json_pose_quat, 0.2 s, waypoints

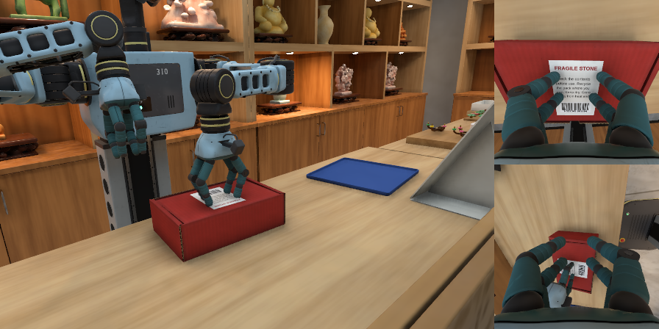R 385 -167 200, 26 -2 -97, -96 6 -26, 29, tips 18 -23 131, 19 23 131, -19 23 131, -19 -23 131. L 463 -15 90, 1 -1 -100, -6 -100 1, 51, tips 19 36 132, 19 -31 131, -19 -29 131, -19 28 131. Base. Camera 1019 -364 342, -76 58 -28, 61 79 -4
{"right": {"position": [0.385, -0.167, 0.200], "rotation": [0.090, -0.679, 0.723, -0.095], "gripper": 0.029, "thumb": [0.018, -0.023, 0.131], "index": [0.019, 0.023, 0.131], "middle": [-0.019, 0.023, 0.131], "ring": [-0.019, -0.023, 0.131]}, "left": {"position": [0.463, -0.015, 0.090], "rotation": [0.003, 1.000, -0.031, 0.004], "gripper": 0.051, "thumb": [0.019, 0.036, 0.132], "index": [0.019, -0.031, 0.131], "middle": [-0.019, -0.029, 0.131], "ring": [-0.019, 0.028, 0.131]}, "base": [0.000, 0.000, 0.000]}

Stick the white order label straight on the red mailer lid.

{"right": {"position": [0.387, -0.167, 0.199], "rotation": [0.089, -0.679, 0.723, -0.094], "gripper": 0.030, "index": [0.019, 0.024, 0.132]}, "left": {"position": [0.476, -0.014, 0.103], "rotation": [0.000, 1.000, -0.029, -0.001], "gripper": 0.049, "thumb": [0.019, 0.032, 0.132], "index": [0.019, -0.032, 0.132]}}
